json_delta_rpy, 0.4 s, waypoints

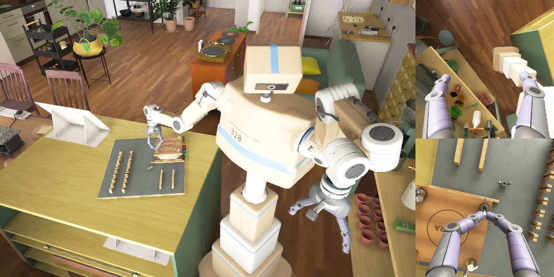R 152 -658 104, 19 26 -95, 87 -50 3, 0, tips 0 -9 146, 0 7 146. L 339 423 615, 0 0 -100, 0 -100 0, 126, tips 0 75 146, 0 -74 147. Base. Camera 816 540 1241, -53 -57 -63, -73 68 -1

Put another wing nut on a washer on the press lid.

{"right": {"position": {"x": -0.4, "y": 0.3, "z": -4.6}, "rotation": {"roll": -0.1, "pitch": 0.0, "yaw": 0.0}, "thumb": {"thumb_x": 0.0, "thumb_y": 6.9, "thumb_z": -3.2}, "index": {"index_x": 0.0, "index_y": -7.6, "index_z": -2.9}}, "left": {"position": {"x": 0.1, "y": 0.3, "z": -0.1}}}
